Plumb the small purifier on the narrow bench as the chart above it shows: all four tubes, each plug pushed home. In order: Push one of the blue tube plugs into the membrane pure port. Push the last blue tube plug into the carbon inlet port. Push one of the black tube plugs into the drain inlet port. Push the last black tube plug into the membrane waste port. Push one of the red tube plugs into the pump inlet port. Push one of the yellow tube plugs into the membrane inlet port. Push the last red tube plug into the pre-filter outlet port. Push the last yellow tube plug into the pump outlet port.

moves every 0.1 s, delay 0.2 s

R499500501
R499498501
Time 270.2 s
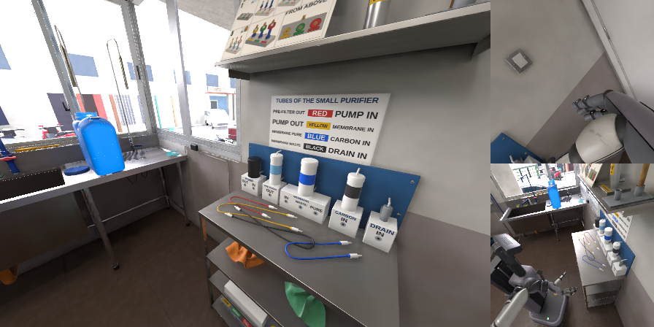C521 R600533262517520596595522478080t513490603i518589604m503590605r489590602e569549157 E561521

R499493501e500493500
R499485501e500485500
R499477501e500478500
R499471501e500474501
R500468501e499472501
R500470501e499473501
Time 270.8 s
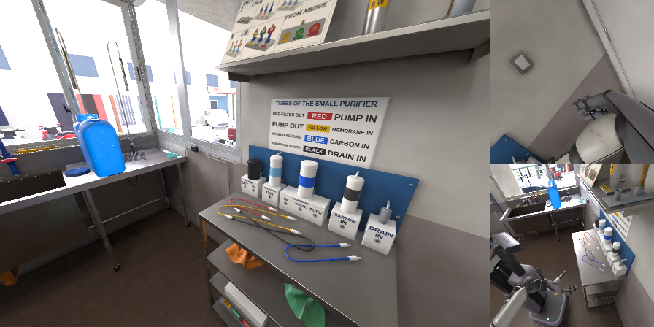C521 R600533262517520596595522478080t513490603i518589604m503590605r489590602e569547157 E561521

R499473501e500475500
R499475501e500475500
R499475501e500475500
R499475501e500475500
R499474501e500475500
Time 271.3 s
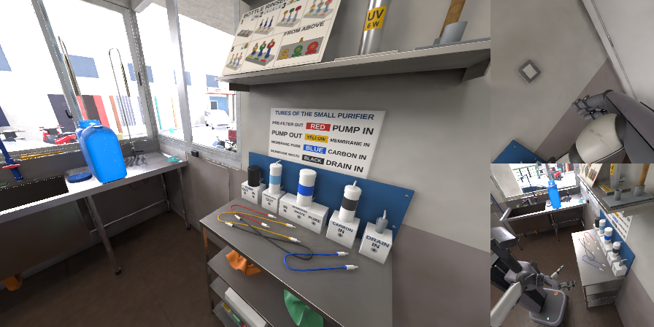C521 R600532262517520596595522478080t513490603i518589604m503590605r489590602e569547157 E561521

R499474501e500475500
R499476501e500475500
R499475501e500475500
R499477501e500476499
R500481501e501478498
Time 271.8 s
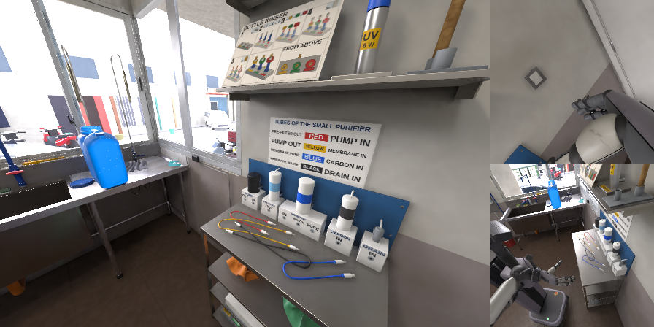C521 R600531262517520596595522478080t513490603i518589604m503590605r489590602e569548157 E561521

hold
hold
hold
R499499501
hold
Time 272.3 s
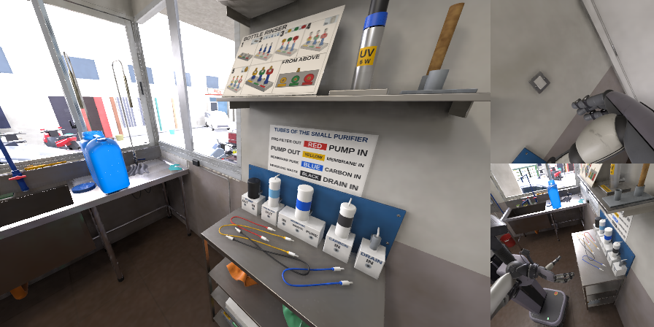C521 R601534262517520596595522478080t513490603i518589604m503590605r489590602e569549156 E561521

hold
hold
B500503501
B501510504
B503518507
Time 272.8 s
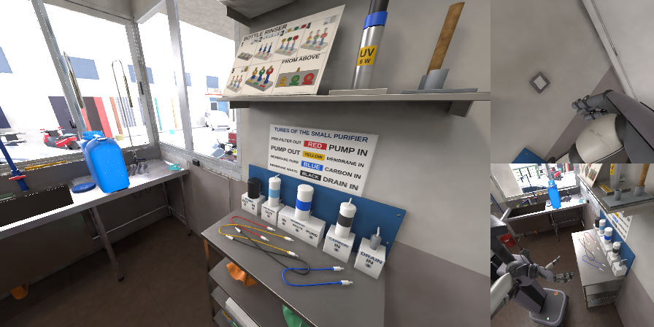C521 R600533262517520596595522478080t513490603i518589604m503590605r489590602e569549157 E561521

B504526510
B505534514
B506542517
B507549519
B508555521
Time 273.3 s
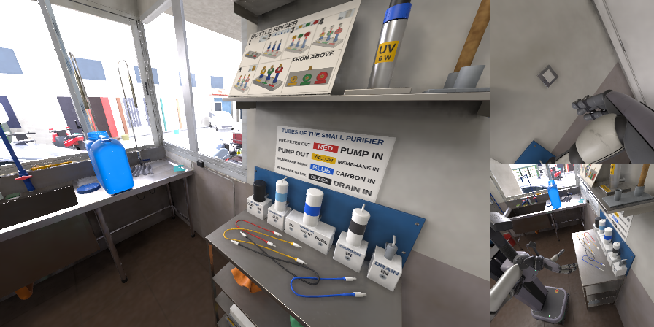C521 R600533263517520597595522478080t513490603i518589604m503590605r489590602e569549160 E561521

R499499502 B508560524
B508564526
B509568527
B509571527
B509572528
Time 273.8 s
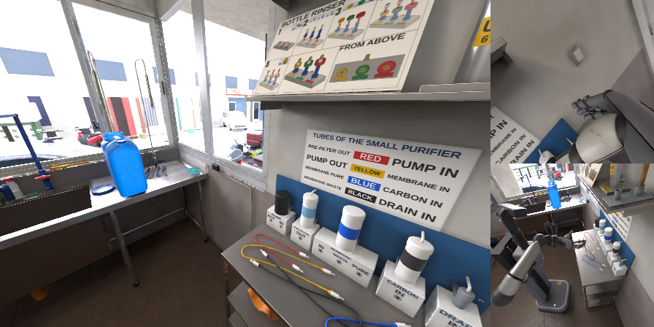C521 R600533263517520596595522478080t513490603i518589604m503590605r489590602e569549157 E561521

B509572529
B510572529
B510571528
B509569527
B508566526
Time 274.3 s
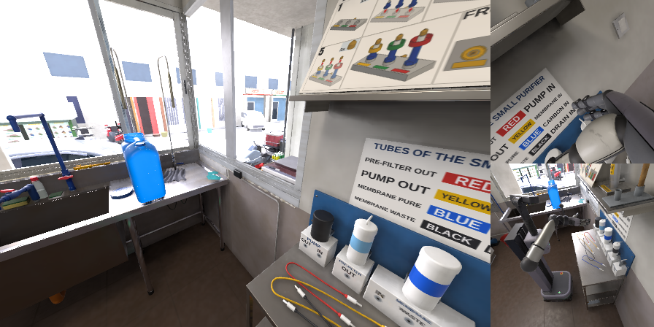C521 R600533262517520596595522478080t513490603i518589604m503590605r489590602e568549161 E561521

B508561524
B508556522
B507550520
B506544518
B505536515
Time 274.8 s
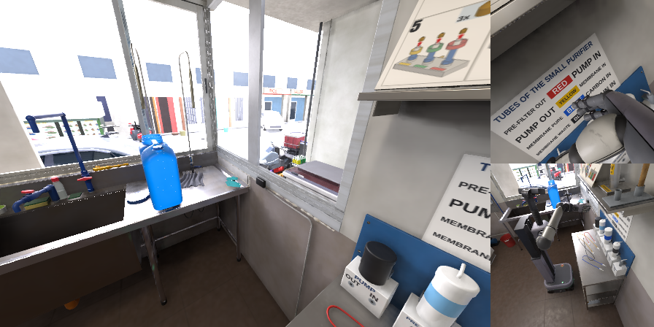C521 R600533262518520596595522478080t513490603i518589604m503590605r489590602e569549156 E561521

B504529511
B503521508
B502512505
hold
hold
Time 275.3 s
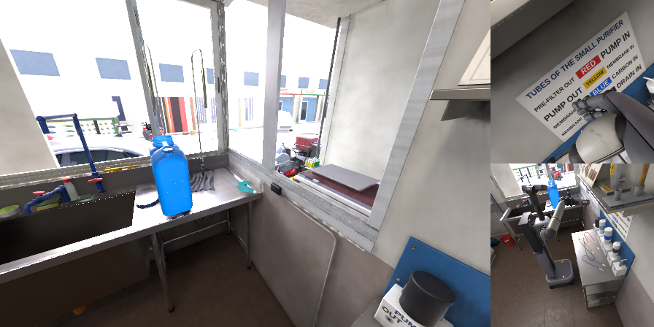C521 R600533262518520596595522478080t513490603i518589604m503590605r489590602e569549156 E561521

hold
hold
hold
hold
hold
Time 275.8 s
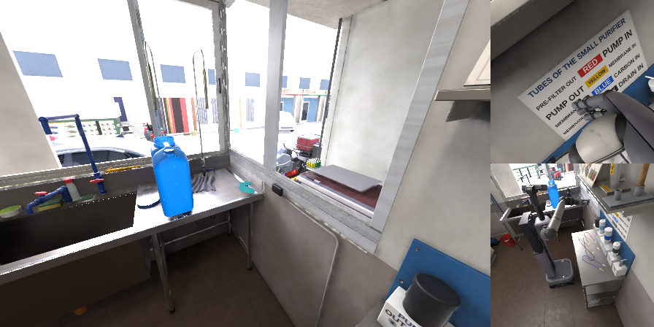C521 R600533262517520596595522478080t513490603i518589604m503590605r489590602e569549157 E561521

hold
E490505
E467515
E435529
E401544
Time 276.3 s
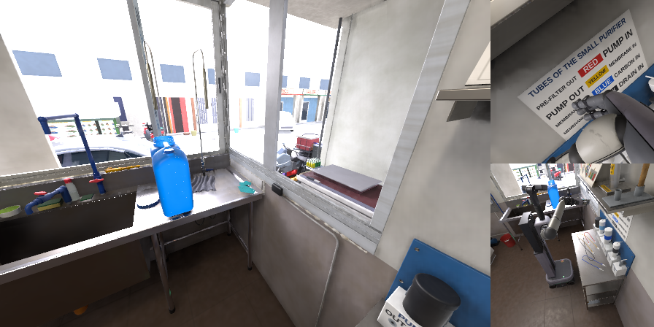C521 R600533263517520597595522479080t513490603i518589604m503590605r489590602e570549157 E561521

E373557
E355566
E348569
E354566
E371559
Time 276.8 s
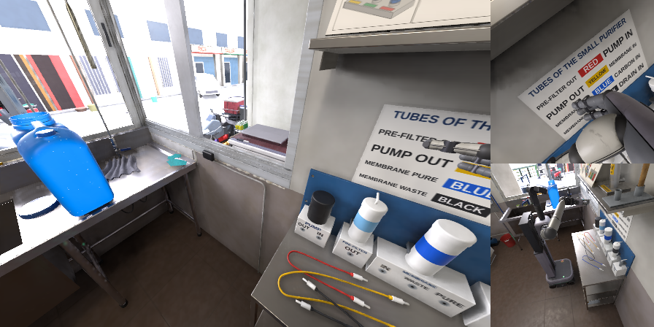C534 R570528307468520593594522527080t513490603i518589604m503590605r489590602e594543200 E532534

E398546
E434530
hold
hold
hold
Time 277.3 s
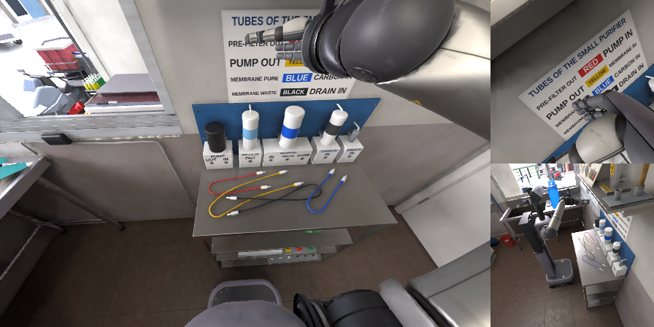C551 R504521336418520553557522579080t513490603i518589604m503590605r489590602e590536266 E494551

hold
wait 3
Rm500498500
Ri498500500m500483498r500489501
Ri496500500m500460486r500467495
Ri496500500m501452466r501448473
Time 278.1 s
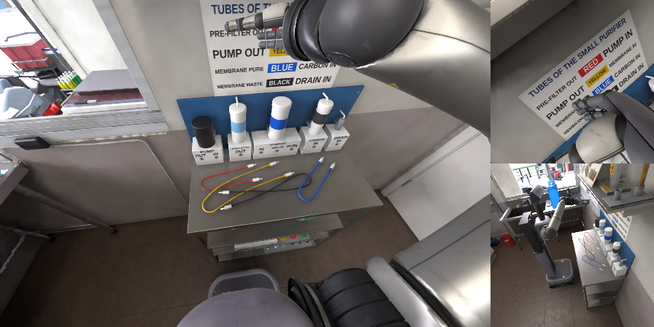C552 R501520336416520551555522581080t513490603i518589604m503588605r489590602e589536269 E492552

Ri497500500m502466461r502456458
Rm502486471r502478459
Rr501495477
Rr500500492
Rt500501500i500499500r500500498
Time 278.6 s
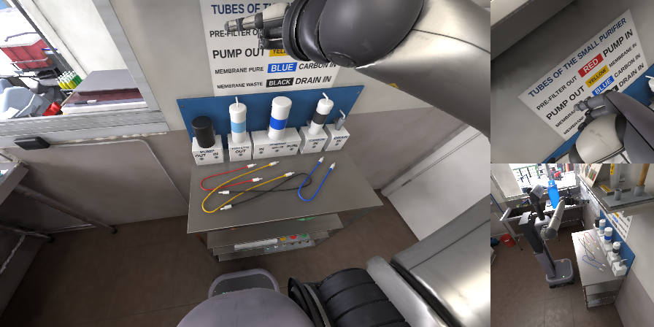C552 R502520336416520551555522581061t513489603i513589604m505537564r492534558e589536269 E492552

R500502500498501499500t500508501i500492501r500500499
R503505501495502498500t500511497i500487494
R510515503490504496500t500514491i500485488
R519527505485507494500t500513487i500488487
R527539508481509492500t500511489i500490492
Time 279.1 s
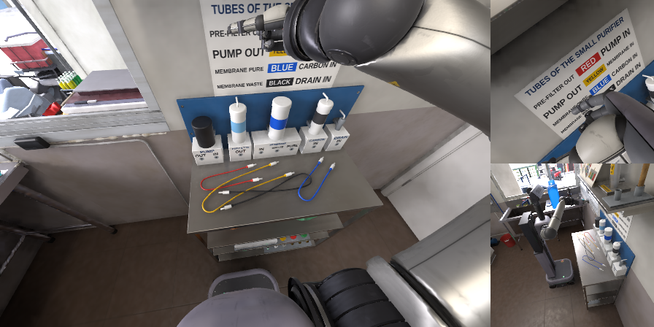C552 R502522337417523552556524579045t513499603i513577602m506537563r491534556e589536269 E492552

R532545509480510492500t501511494i501490497
R534548510480511492500t501510498
R534550510481512492500t500505499
R534550510482514491500i500497500
R534550510483515491500
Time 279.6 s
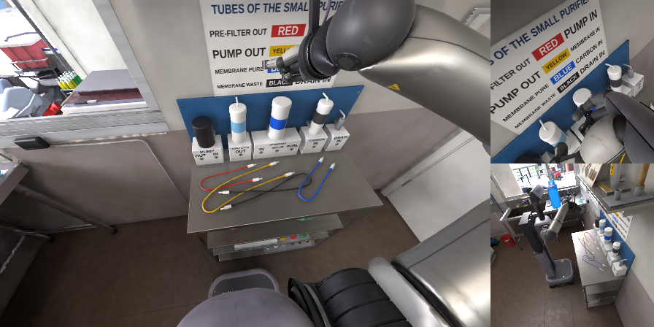C552 R517542341430548553571538559019t514517591i514561591m506537563r491534556e591540269 E492552

R534549510483515491500t500501500
R534550510484516492500t501503500i500499500
R534550510485517492500i500497499m500500499
R534550510486518491500t500499500i500499500
R534550511487518491500t500502499i500497499
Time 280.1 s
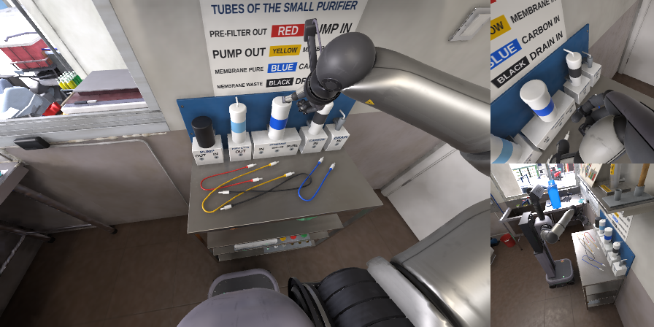C552 R534566345450569552586540530016t514519590i514558591m506537563r491534556e593543270 E492552

R534550511488519491500t500501500i500501501
R534551511489519491500
R534551510490520491500m500500501e494509516
R534551510491520490500e492510518
R534551510492521490500
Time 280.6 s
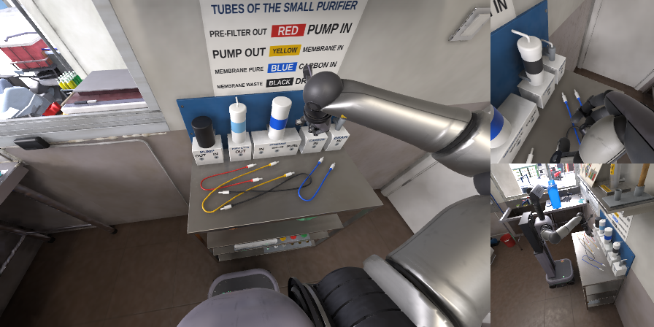C552 R548586350472582549595532501014t514520590i514558592m506537562r491534556e591545274 E492552

R534551511494521490500
R534551511495521490500
R534552511496521490500
R534553511497521490500
R533554512498520490500
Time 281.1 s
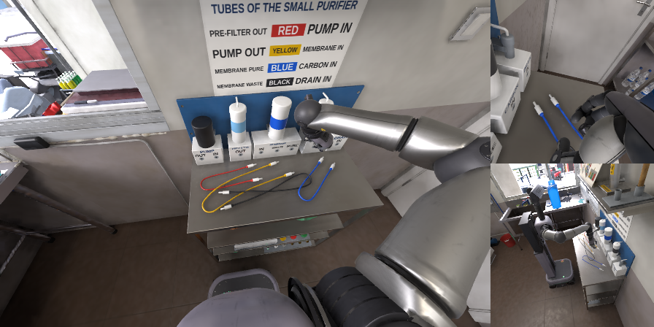C552 R566612355502590544592515464014t514520590i514558592m506537563r491534556e585551285 E492552

R531555514499519490500
R527552515500517491500
R522548515501514492500
R516537512502510494500
R510526509501506497500
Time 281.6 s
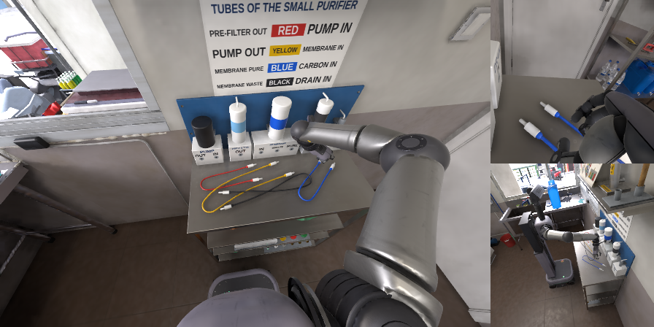C552 R581636361527589538580502440014t514520590i514558592m506537563r491534556e574562298 E492552

R505514505501503498500
hold
hold
hold
hold
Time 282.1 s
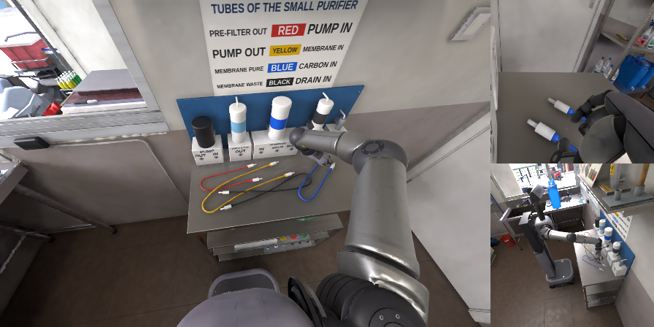C552 R584643364532587537576500435014t514520590i514558592m506537563r491534556e570568301 E492552

hold
R499498499
R499497499
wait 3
R502504501
R504509503
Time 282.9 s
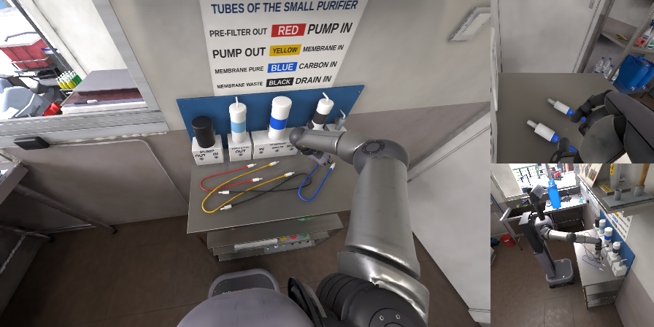C552 R584643363532587537576500435014t514520590i514558592m506537563r491534556e570568301 E492552

R507515506500501500500
R508518507
R508518507
R506515506
R504510504
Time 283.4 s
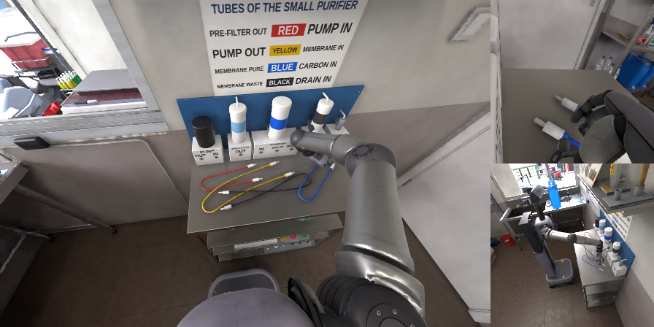C552 R587648366532587536576499435014t514520590i514558592m506537563r491534556e568572302 E492552

R502506503
R501503501
hold
hold
hold
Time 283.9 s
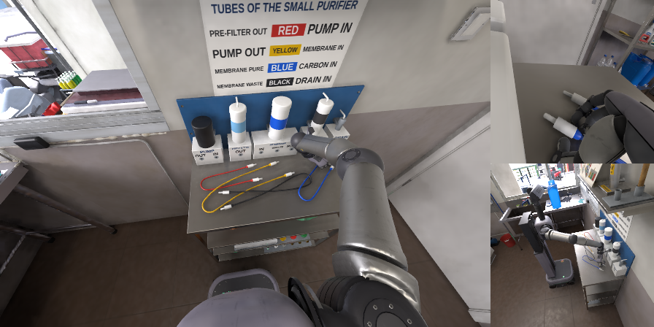C552 R588652368532587536576500435014t514520590i514558592m506537563r491534556e565577304 E492552

R499500499
R499501499m499499500
hold
R500502499
hold
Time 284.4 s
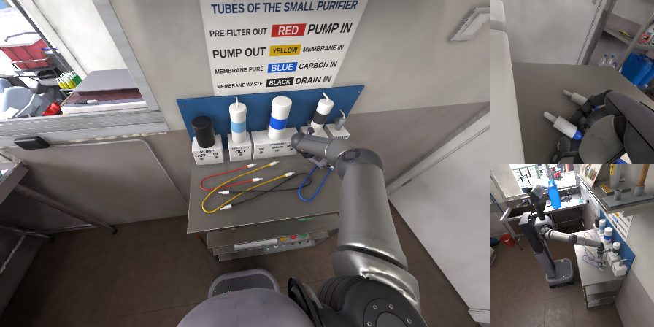C552 R588653368532587537576500435014t514520590i514558592m505536562r491534556e565577304 E492552

hold
Rt500504500i500496500
Rt500505500i500495500
R499501500
Ri501495500m501501501
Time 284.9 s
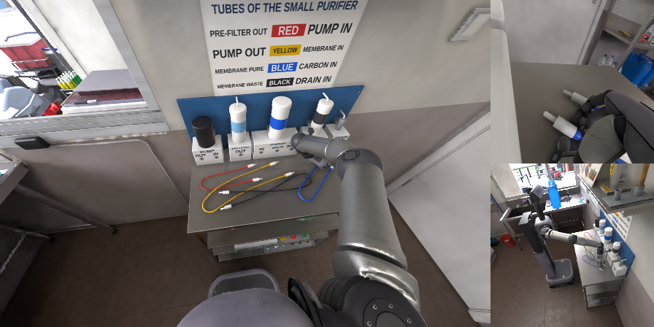C552 R588653368532587537576500435012t514522590i514556592m505536562r491534556e565577304 E492552

Rt500502500i501495500
Ri501495500
Rt500502500i500495500m500500501
Rt500499500i500499500
Rt500506497i501493496m500500499r500500499
